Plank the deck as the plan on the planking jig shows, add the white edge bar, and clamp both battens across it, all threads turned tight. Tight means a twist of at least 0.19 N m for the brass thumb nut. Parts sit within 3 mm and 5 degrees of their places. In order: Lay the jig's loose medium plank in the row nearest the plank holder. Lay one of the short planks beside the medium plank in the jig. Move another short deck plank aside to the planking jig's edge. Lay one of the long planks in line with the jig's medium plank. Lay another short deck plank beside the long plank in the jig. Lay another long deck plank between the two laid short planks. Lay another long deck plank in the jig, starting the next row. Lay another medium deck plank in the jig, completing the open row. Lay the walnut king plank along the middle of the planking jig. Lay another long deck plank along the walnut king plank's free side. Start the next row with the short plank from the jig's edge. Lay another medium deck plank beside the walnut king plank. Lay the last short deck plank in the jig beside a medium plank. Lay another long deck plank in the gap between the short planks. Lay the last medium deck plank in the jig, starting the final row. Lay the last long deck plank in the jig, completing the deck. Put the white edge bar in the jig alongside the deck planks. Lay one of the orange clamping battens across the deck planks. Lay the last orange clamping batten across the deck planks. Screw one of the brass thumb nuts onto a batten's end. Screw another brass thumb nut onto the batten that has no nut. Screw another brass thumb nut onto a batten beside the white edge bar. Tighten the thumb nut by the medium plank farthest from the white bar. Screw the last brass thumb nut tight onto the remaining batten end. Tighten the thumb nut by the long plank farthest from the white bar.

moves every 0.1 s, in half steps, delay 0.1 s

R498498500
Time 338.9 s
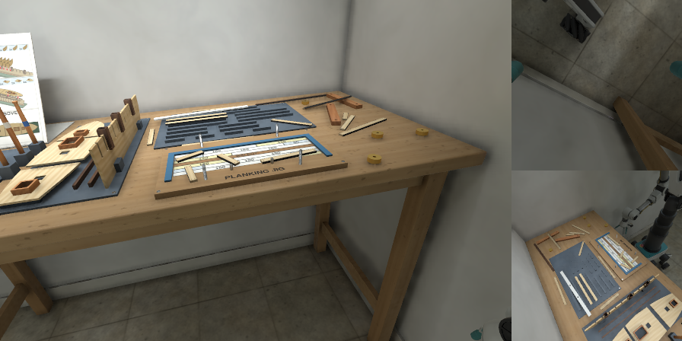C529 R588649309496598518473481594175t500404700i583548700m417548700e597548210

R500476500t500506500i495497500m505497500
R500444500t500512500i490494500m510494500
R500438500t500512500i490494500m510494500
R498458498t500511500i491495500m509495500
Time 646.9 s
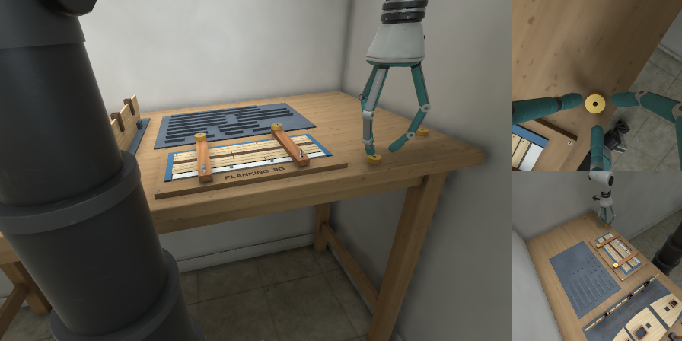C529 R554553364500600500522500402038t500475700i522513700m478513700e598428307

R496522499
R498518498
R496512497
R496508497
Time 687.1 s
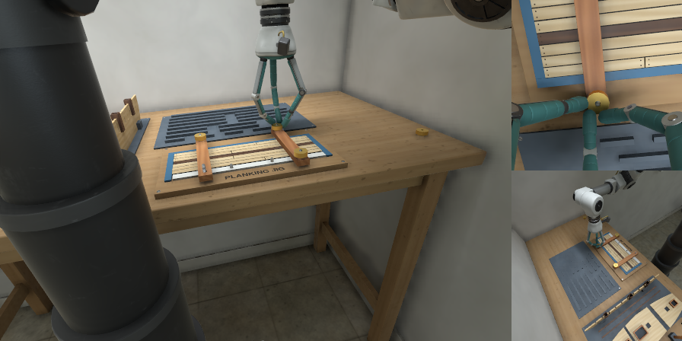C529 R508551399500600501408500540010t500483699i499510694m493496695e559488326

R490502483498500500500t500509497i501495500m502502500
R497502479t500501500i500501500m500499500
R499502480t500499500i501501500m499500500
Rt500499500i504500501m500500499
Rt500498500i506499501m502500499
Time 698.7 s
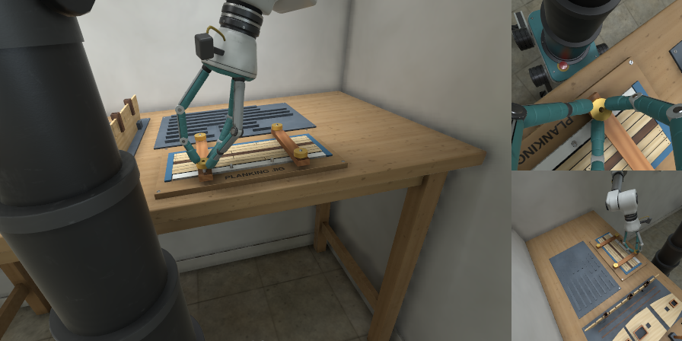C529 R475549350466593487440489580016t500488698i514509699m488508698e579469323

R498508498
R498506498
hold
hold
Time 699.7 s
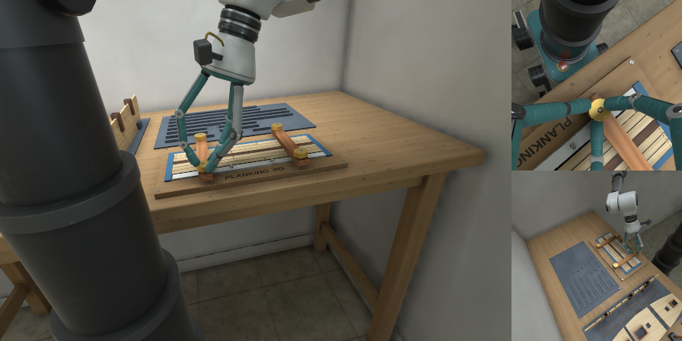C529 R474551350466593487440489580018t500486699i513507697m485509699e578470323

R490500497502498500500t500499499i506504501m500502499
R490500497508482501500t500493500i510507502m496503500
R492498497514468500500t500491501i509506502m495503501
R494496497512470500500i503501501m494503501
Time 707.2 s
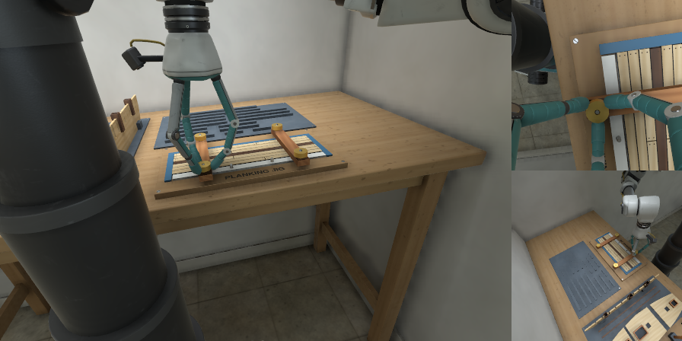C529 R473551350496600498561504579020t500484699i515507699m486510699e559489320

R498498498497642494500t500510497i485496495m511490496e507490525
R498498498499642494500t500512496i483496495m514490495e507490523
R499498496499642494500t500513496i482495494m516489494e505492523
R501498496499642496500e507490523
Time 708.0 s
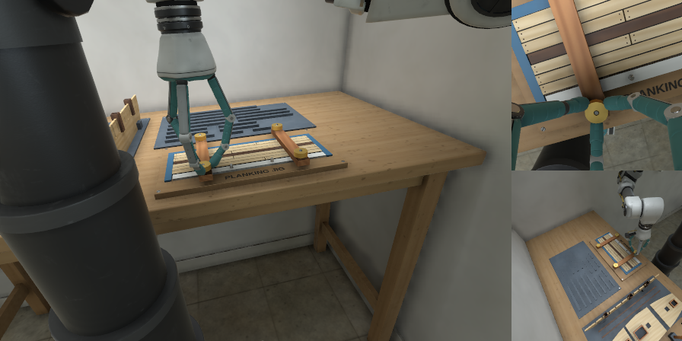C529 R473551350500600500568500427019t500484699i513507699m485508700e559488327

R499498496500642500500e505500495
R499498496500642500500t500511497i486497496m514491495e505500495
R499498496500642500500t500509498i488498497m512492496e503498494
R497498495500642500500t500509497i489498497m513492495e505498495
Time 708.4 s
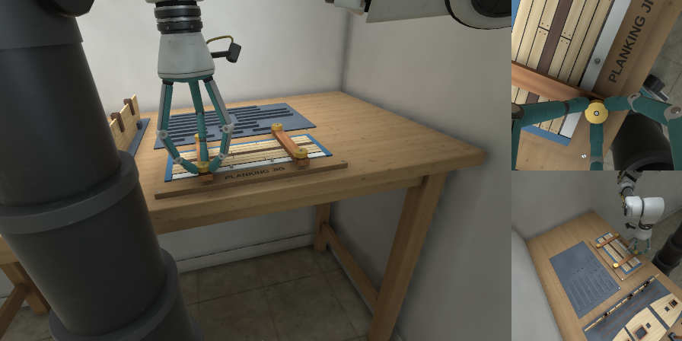C529 R473551350500600500489500401020t500484699i513508699m485509700e559488327

R496498497500642500500e505498497
R496498497500642500500e506496501
R496498497500642500500e500506484
R496498497500642500500
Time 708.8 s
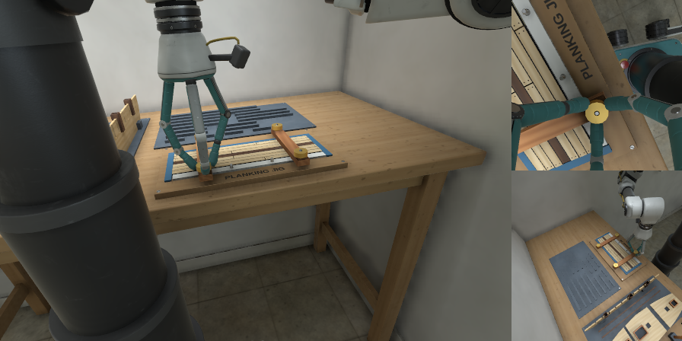C529 R473551350500600500417500444020t500485699i513508699m485509700e558488326

R496496497500642500500
R498496498500616500500i487497496m514492494
R498498500500570500500t500510497i486496496m516491494
Rt500512496i484495495m518490493
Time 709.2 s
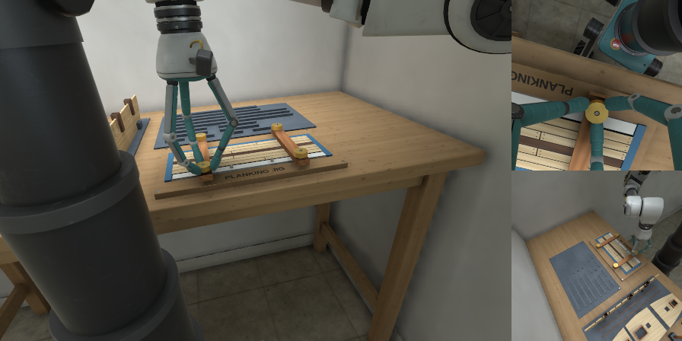C529 R473551350500600499401500511020t500485699i513508699m485509700e554493316

Rt500508498i488497497m514491495
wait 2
Rt500504498i494499498m507496497
Rt500500499i499500500m500501500
Rt500499500i501500500m499501500
Rt500499500i501501500m499501500
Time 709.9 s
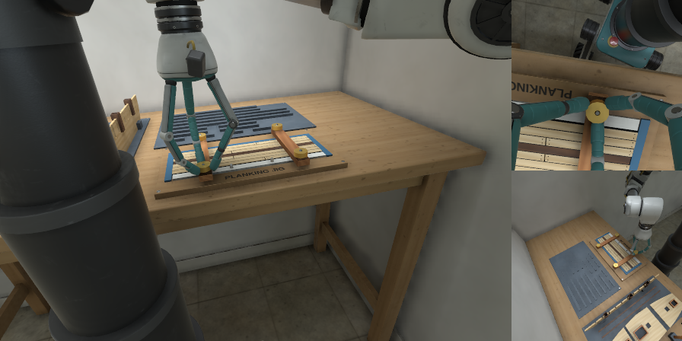C529 R473551350500600500401500514023t500483699i516509700m484511700e554494315

Rt500498500i501501500m498501500
Rt500498500i502502500m497501500
Rt500494500i504503500m495502500
hold
Rm498500499
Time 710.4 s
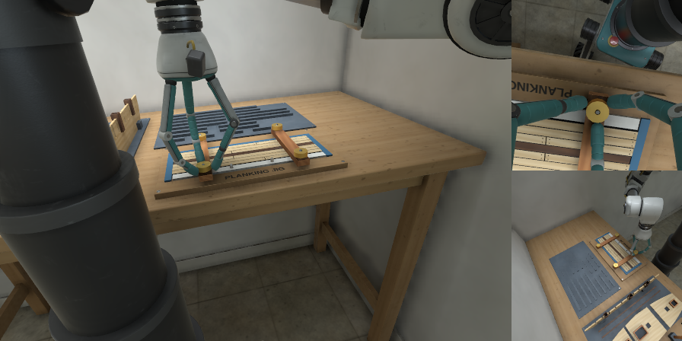C529 R473551350500600500401500514032t500478699i519511700m480512700e554494315

hold
hold
hold
R498498498502476500500
R496498497502430500500
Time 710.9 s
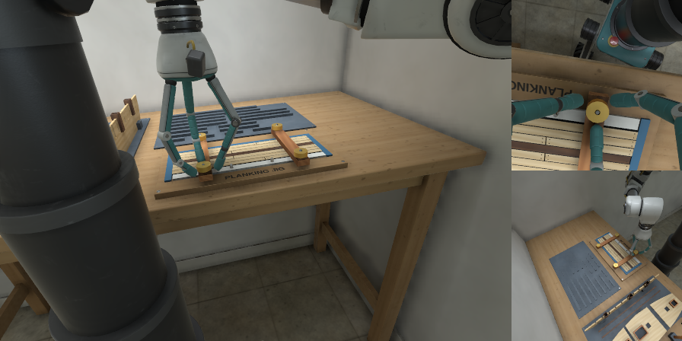C529 R473551350500600500401500511035t500476699i520512700m479512699e554493316

R498498500500388500500
R498498500500368498500e536456580
R498498500500362500500
R498498498500360500500
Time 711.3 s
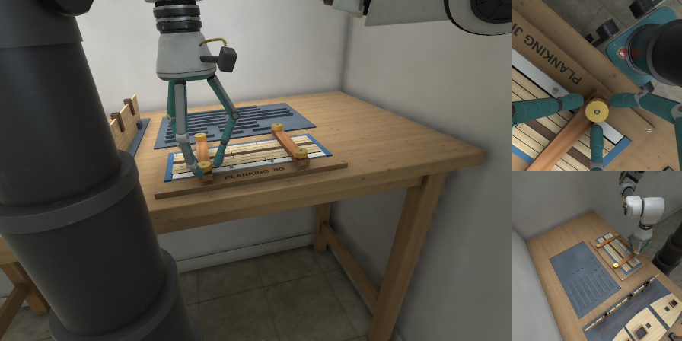C529 R473551350500600501419500442035t500476699i520512700m479512699e559487328

R501498496498360500500
R498498498498360500500
R498498498500360500500
R498498498500358500500
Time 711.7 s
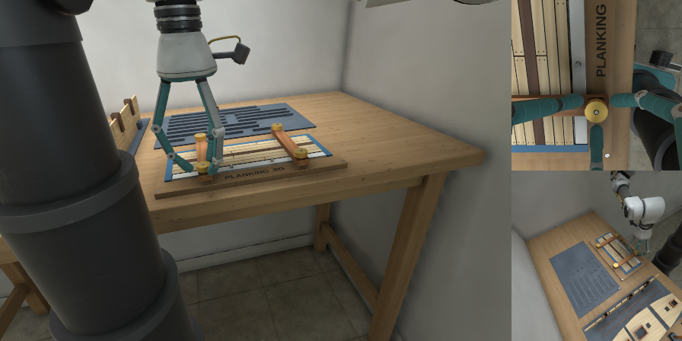C529 R473551350500600500491500400035t500476699i520512700m479512699e561480340

R498498498500358500500
R498498498500360500500
R498498500500360500500e504452563
R498498498500360500500
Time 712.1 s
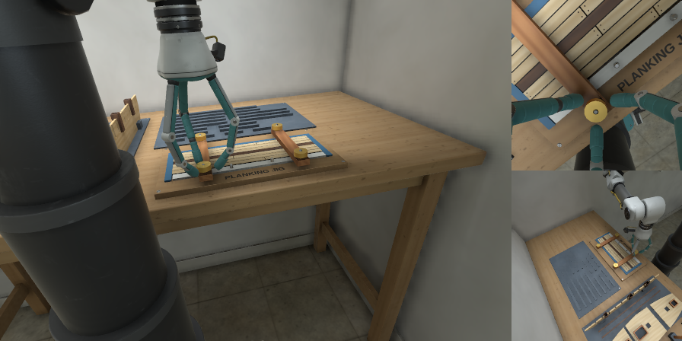C529 R473551350500600500570500428035t500476699i520512700m479512699e562473351

R498498500500360500500
R498498498498360500500
R498498498498360500500
R498498498500360500500
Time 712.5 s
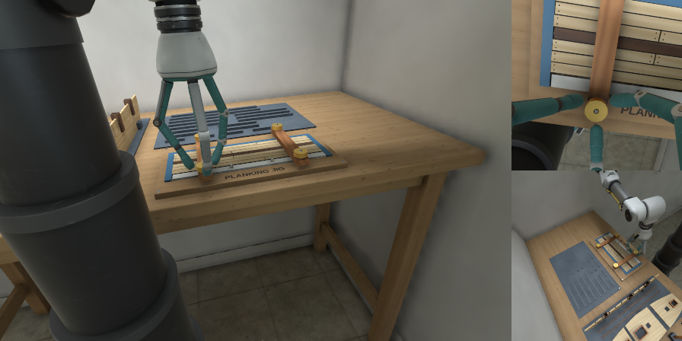C529 R473551350500600500600500506035t500476699i520512700m479512699e560465362

R498498500500360500500e484444560
R498498498500358500500
R498498500500358498500
R498498498500360498500
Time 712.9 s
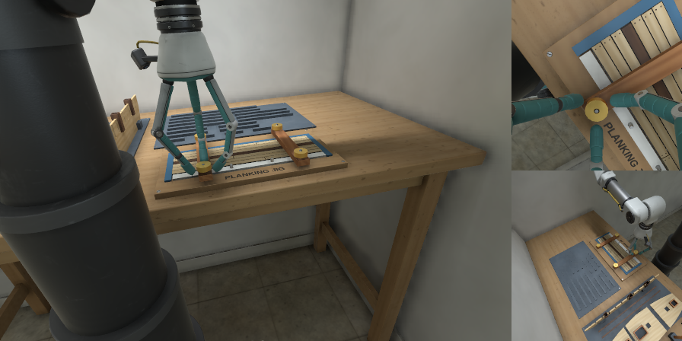C529 R473551350500600500561500579035t500476699i520512700m479512699e556456373

R498498498500360500500
R498498498498360500500
R498498498498360500500
R498498498500360498500e446430559
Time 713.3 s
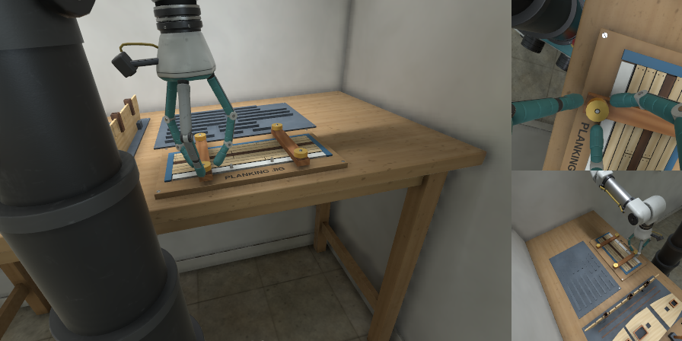C529 R473551350500600500480500598035t500476699i520512700m479512699e549446383

R498498500500384498500
R498498498500430500500
R498498498498472500500
hold
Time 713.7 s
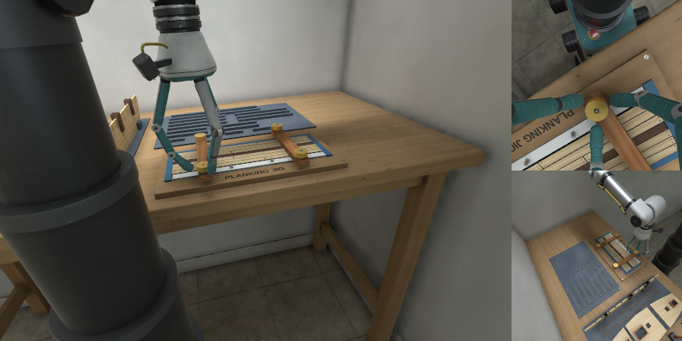C529 R473551350500600500434500575035t500476699i520512700m479512699e542438389

hold
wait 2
Rt500502500i497498499m502499500
Rt500504500i495497499m504498500
Ri496497500
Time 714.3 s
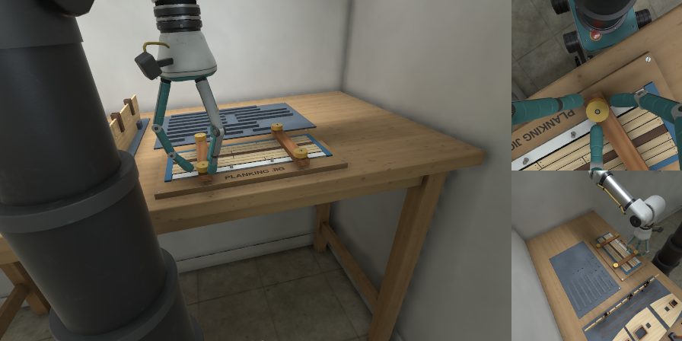C529 R473551350500600500434500575032t500478699i519511699m480511699e542438389

Rt500504500i497498500m504498500
Rt500504500i496498500m504498500
Rt500504500i500499500
Rt500499500m504498500
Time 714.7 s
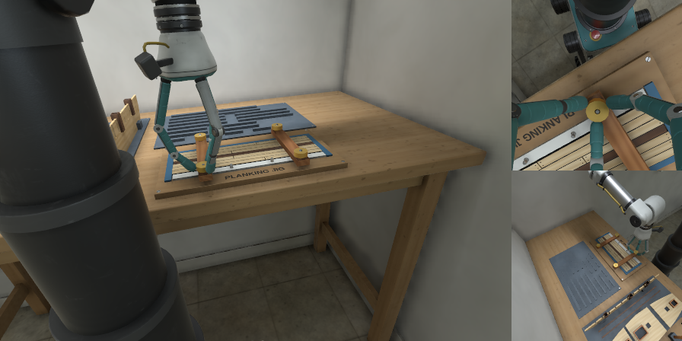C529 R473551350500600500434500575023t500482699i516509700m485509699e542438389

Rt500503499i494496498m505497498
Rt500508498i488493496m509494497
Rt500505499i492496498m506496498
R498500498500508500500t500506498i491495497m508496497
R498500498500546500500t500507498i490495497m510495497
R498498498500592500500i489494496m510494496
R498498498500624500500
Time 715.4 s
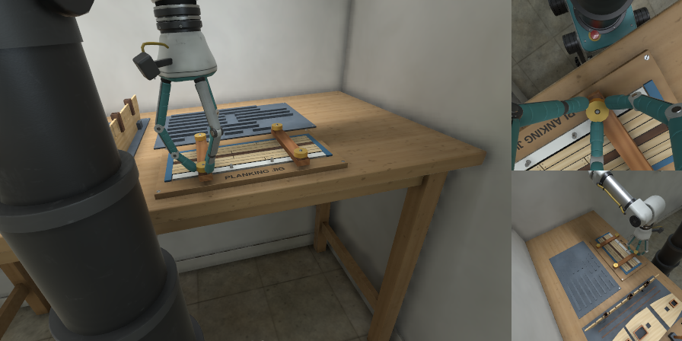C529 R473551350500600500446500584020t500484699i515507699m486509699e546442386

R498498498500636498500i488497496
R498498498500640498500m509493496
R498498498502640498500
R500498498502640500500t500508497i487497496m510492496
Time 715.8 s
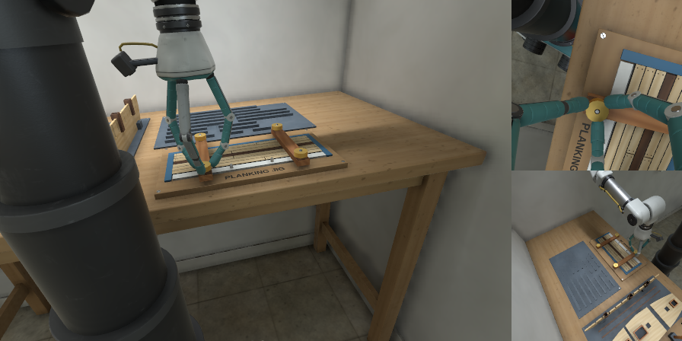C529 R473551350500600499525501597020t500484699i515507699m486509699e554453376

R500498498502640500500t500509497i485496495m511491495
R500498498500640500500t500507497i488497496m509492496e532544440
R500498498500640500500t500508498i486497496m510491496
R498498498500640500500t500510497i484496495m512491495
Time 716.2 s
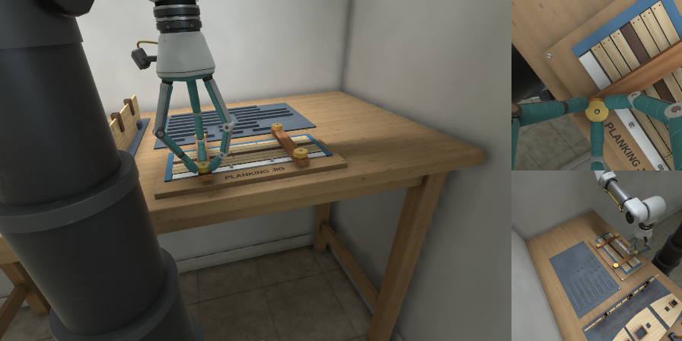C529 R473551350500600499589501545020t500483699i515507699m486508699e559462365

R498498498502640498500t500511496i483495494m514491494
R498498498500640498500
R498498498500640498500m514491495
R501498496500640500500t500511497i484496495
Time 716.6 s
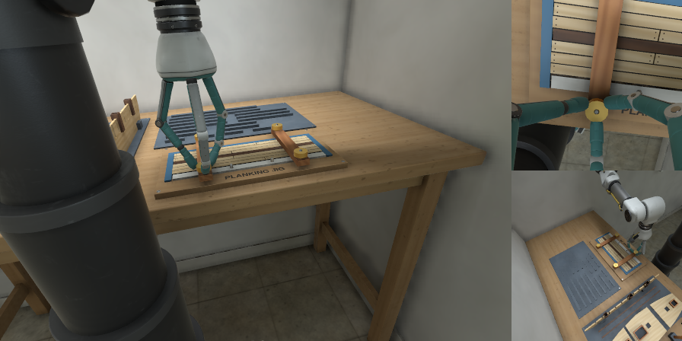C529 R473551350500600499593500462020t500484698i514507699m486508699e561471355

R499498496502640500500e510534441
R499498496502640500500
R498498498500640500500
R496498497500640500500
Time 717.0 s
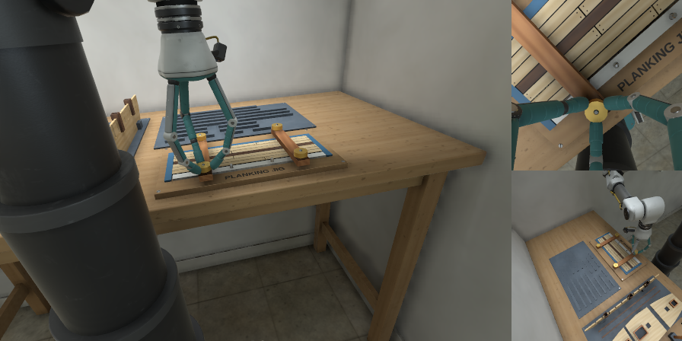C529 R473551350500600500532500405020t500484699i513507699m485508699e562477344

R496498497500640498500
R496498497500640498500
R496498497500640500500t500508498i487497496m513492495
R496498497502640500500t500510497i485496495m515491494
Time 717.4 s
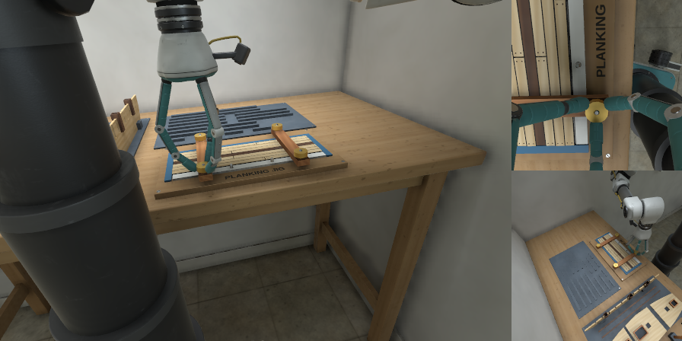C529 R473551350500600499450499414020t500484698i513508699m485508699e560485332

R498498498502640498500t500509498i487497496m513492495e483534429
R496498497500640498500t500507498i488497496m512492495
R496498497500632500500t500506498i489498496
R498498500500594500500
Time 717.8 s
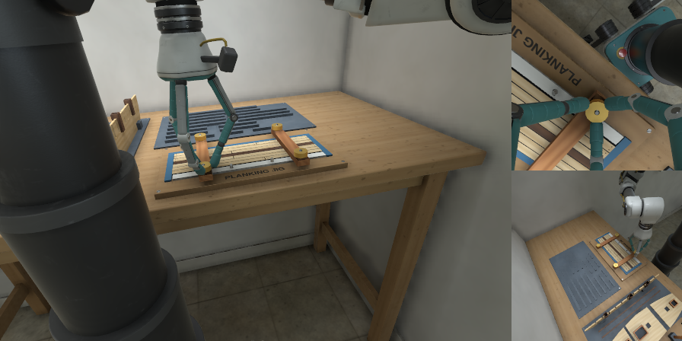C529 R473551350500600500402500481020t500484699i514508699m485508699e556492320

Rm512493496
hold
hold
hold
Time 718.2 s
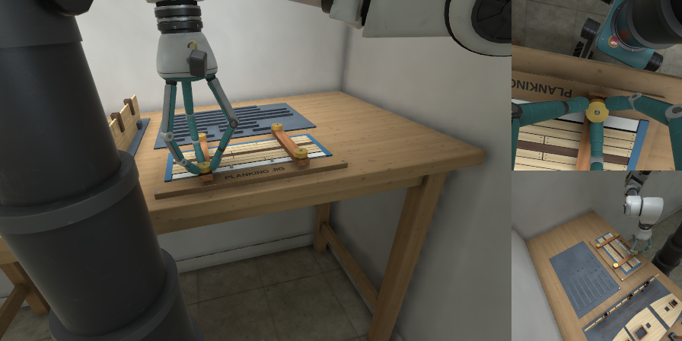C529 R473551350500600500401500512020t500484699i514509699m485509699e554493316

Rt500505499i492498498m509494497
Rt500502499i497499499m503498499
Rt500499500i501500500m499500500
Rt500499500i501501500m499501500
Rt500498500i501501500m498501500
Rt500498500i501502500m498501500
Rt500496500i503502500m497502500
Rt500497500i503502500m497502500
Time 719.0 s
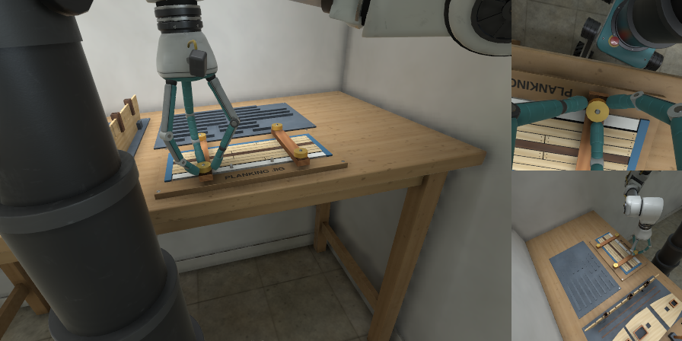C529 R473551350500600500401500511027t500481699i517510699m483510699e554493316

Rt500497500
Ri502501500
Rt500499501m499500500
Rt500499501i501500500
R498498498500492500500
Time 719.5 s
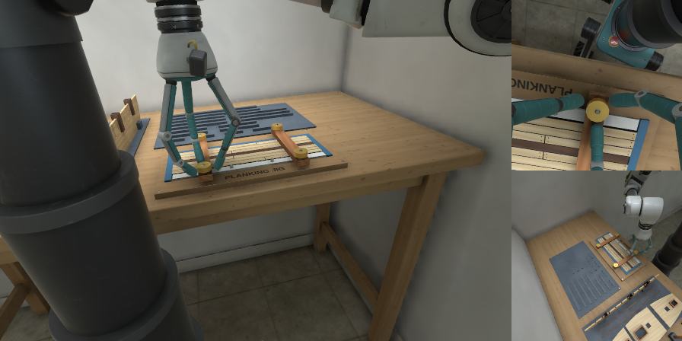C529 R473551350500600500401500511035t500477700i521512700m480512699e554493316

R498498498500452500500
R498498498502408500500
R498498500502376500500
R498498500500362500500
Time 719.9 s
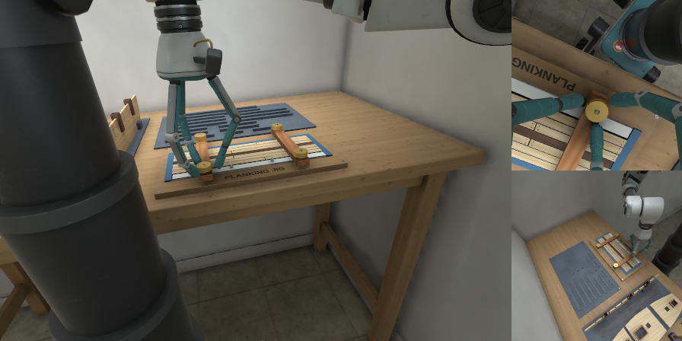C529 R473551350500600501405500467035t500476700i521512700m480512699e558490323

R498498498500360498500e528456578
R498498498500358498500
R498500498500360500500
R498500498498360500500
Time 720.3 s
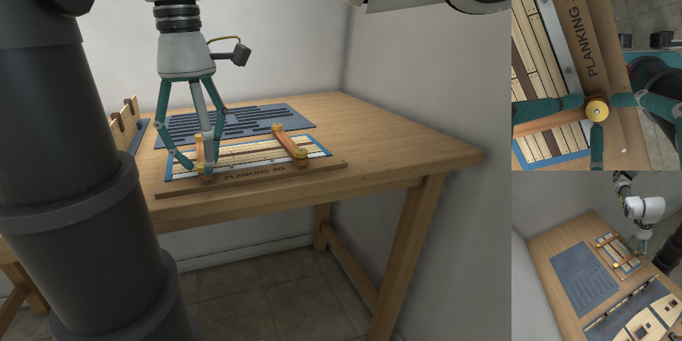C529 R473551350500600501463501407035t500476700i521512700m480512699e561483337

R498498498498360500500
R498498498500358500500
R498498498500358500500
R498498498500358500500e506450561
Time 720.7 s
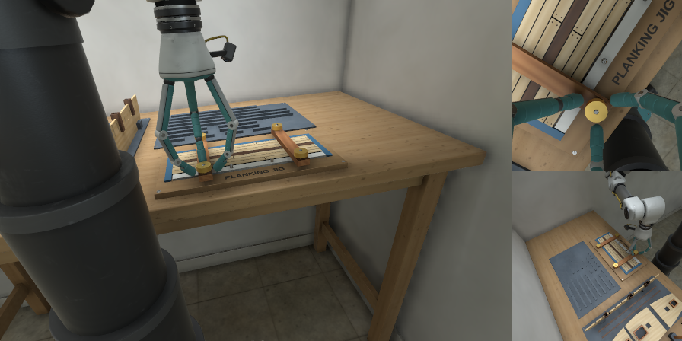C529 R473551350500600500547500412035t500476700i521512700m480512699e562476347

R498498498498358500500
R498498500500358500500
R498498498500360500500
R498498498500360500500
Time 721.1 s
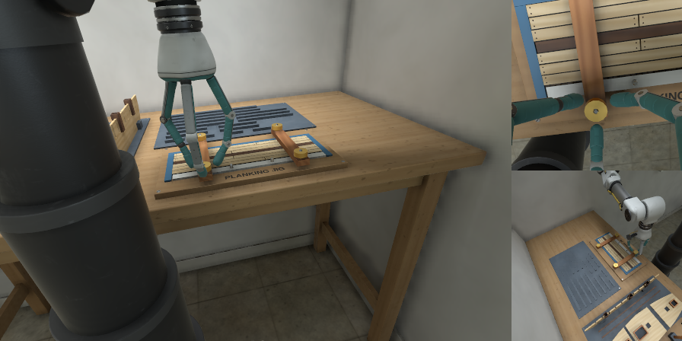C529 R473551350500600500598500478035t500476700i521512700m480512699e561468358

R498498498500360500500
R498500500500358498500e484446560
R498500500500358498500
R498498498498358498500
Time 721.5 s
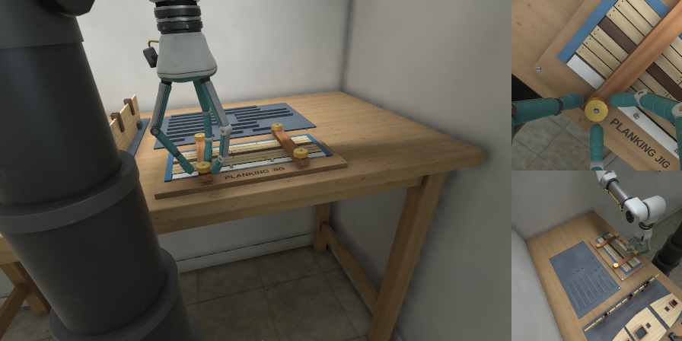C529 R473551350500600501580500560035t500476700i521512700m480512699e557459369

R498498498498360500500
R498498498498360500500
R498498498500358500500e464434560
R498498498500358500500
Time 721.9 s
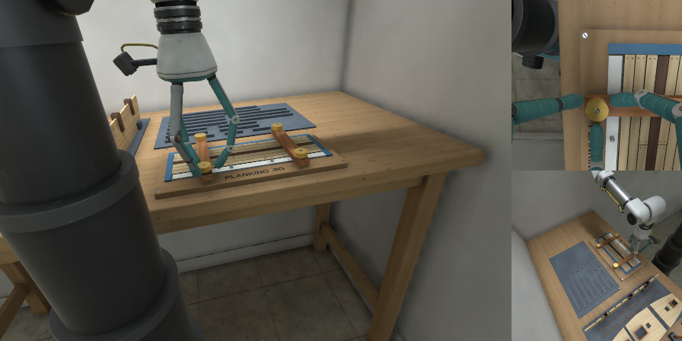C529 R473551350500600500507500600035t500476700i521512700m480512699e551449379

R498498498500358500500
R498498498498368498500
R498498500500408498500
R498498498500452498500
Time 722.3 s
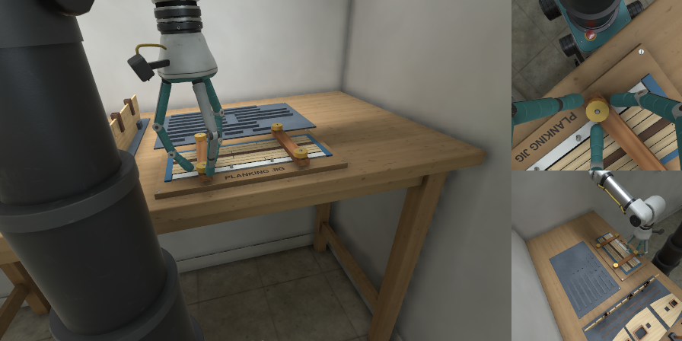C529 R473551350500600501435500576035t500476700i521512700m480512699e542438389

hold
hold
hold
Rt500503500i498499500m502499500
Rt500506500i496498500m504498500
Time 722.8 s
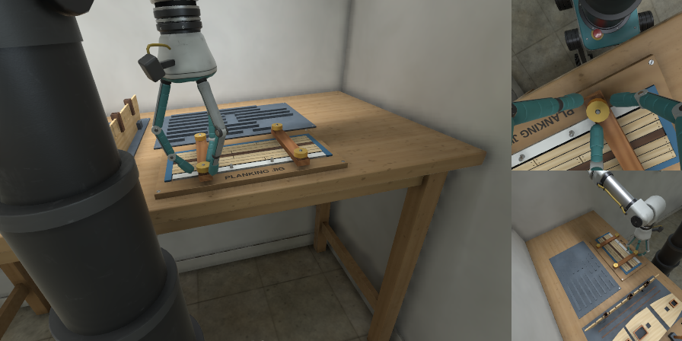C529 R473551350500600501430500571035t500476700i521512700m480512699e541438390

Ri496498500m504498500
Rt500506500i496497500m504498500
Rt500506500i496497500m504498500
Rt500501500i496497500m504498500
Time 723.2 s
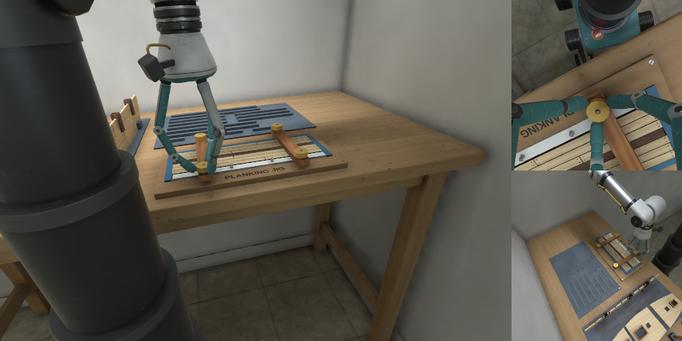C529 R473551350500600500430500571023t500483700i516509700m484509699e541438390

Rt500503499i498499499m502499499
Rt500508497i492496497m507496497
Rt500513496i486492495m513492495
Rt500514495i484490494m515491494
R498498500500508500500
R496498499500548500500i484491494
R496498499500594500500
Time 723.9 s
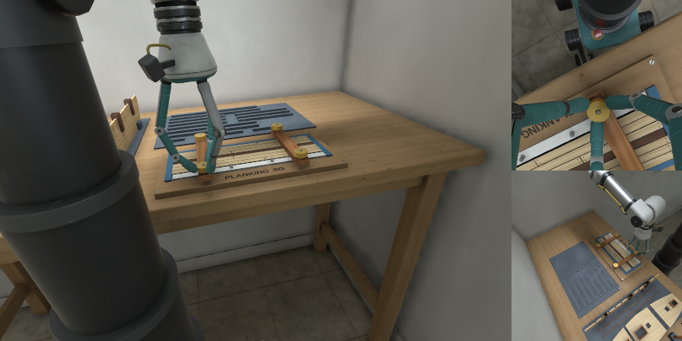C529 R473551350500600500432500573020t500485699i515508700m486508699e542439389

R496498499500626500500
R498498500500638500500
R498498500500640500500
R498498500502640500500
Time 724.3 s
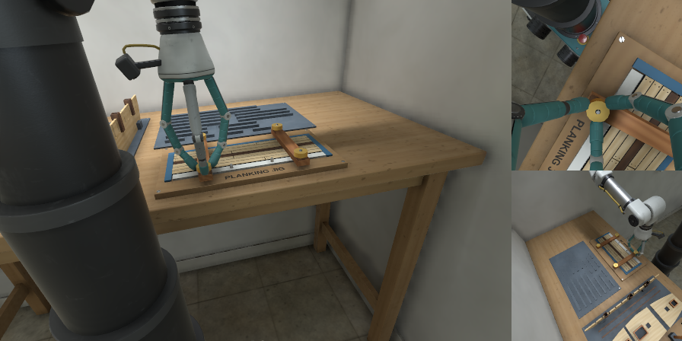C529 R473551350500600499499501600020t500485699i515508699m486508699e552450379

R498498500502640500500
R498498500502642500500e539548439
R500498500502642500500
R500498500502642500500
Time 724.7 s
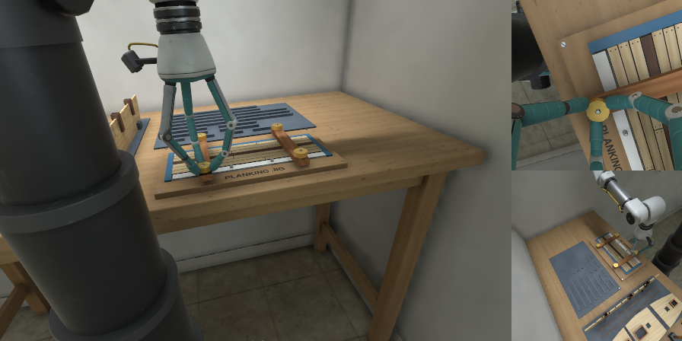C529 R473551350500600500575501566020t500485699i515508699m486507699e558460368

R500498500500640500500i484491494m514494495
R500498500500640500500
R500498500500640498500
R500498498500642498500
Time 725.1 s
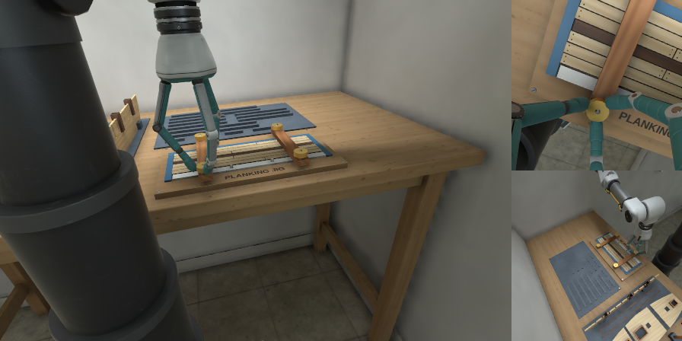C529 R473551350499600500599501486020t500484699i515508699m486508699e561468357

R500498498500642498500e512538441
R501498496500642500500
R501498496500640500500i484493494m514490495
R501498496500640498500
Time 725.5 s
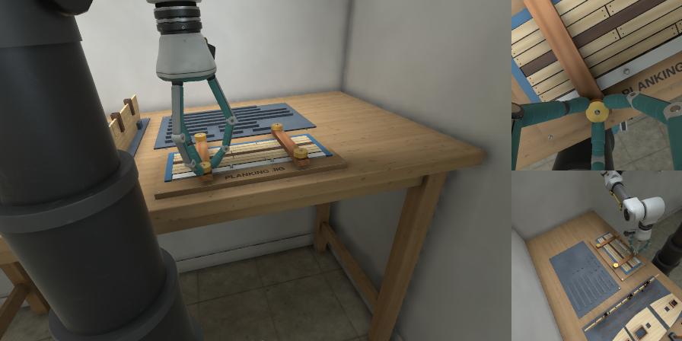C529 R473551350499600500554500416019t500485699i515506699m487510699e562476347

R499498496500640498500i484495494m514489494
R499498496500642498500
R497498495502642500500
R497498495502640500500e491536434
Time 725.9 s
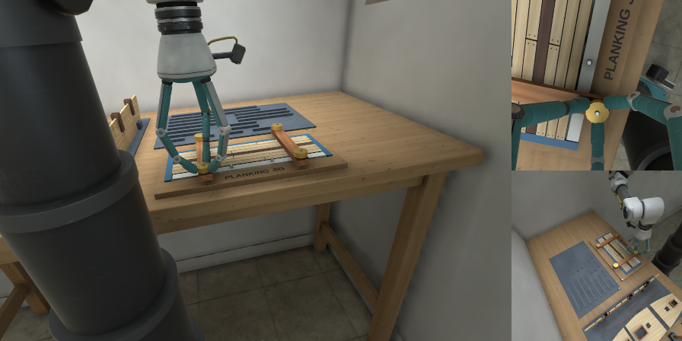C529 R473551350500600500471500404019t500485699i514507699m486510699e561483335

R497496495500640500500i484495494m514488494
R496496497500640500500
R496498497500642500500
R496498497500634498500
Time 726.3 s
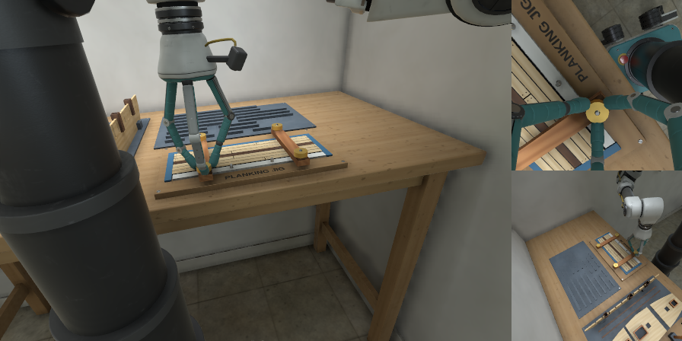C529 R473551350500600500409500459019t500485699i514507699m486509699e557490323

R496498497500594498500i483496494m514487493
Rt500510497i485498495m511488495
R498496500t500511497i483498495m512486495
Rt500512497m513485494
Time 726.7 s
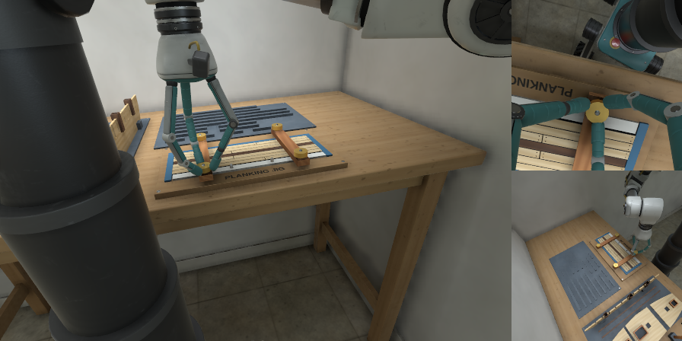C529 R473551350500600500400500509019t500485699i515506699m486510699e554494316

Ri482499494
Rt500512496
hold
Rt500506498i491499497m506492497
